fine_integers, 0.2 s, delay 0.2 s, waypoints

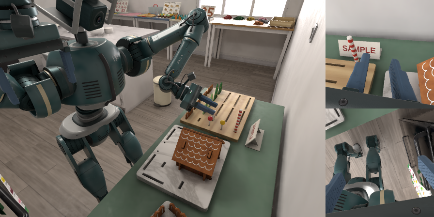R 270 -239 393, 0 0 -100, 0 -100 0, 110. L 460 240 166, 88 31 -36, 22 -94 -26, 30. Base. Camera 700 -355 573, -54 64 -55, 77 64 -1
26987,-23925,39276,-31395,12,-9,11000,45976,24020,16552,-23367,-618,-15273,3045,0,0,0

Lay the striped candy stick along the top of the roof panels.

27005,-23893,39260,-31406,13,-7,11000,48737,30791,13976,-24150,-1527,-18286,3044,-36,17,0
